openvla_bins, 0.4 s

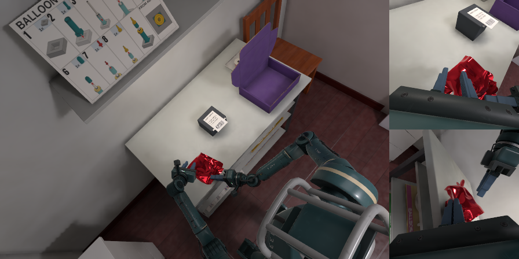R 95 248 1251, -88 3 47, -40 -58 -71, 2. L -22 179 1243, 30 -37 88, 95 12 -27, 30. Base. Camera 1247, -20 -42 -88

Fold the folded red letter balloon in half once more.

127 127 127 128 128 128 0 157 106 132 121 116 104 71 128 128 128
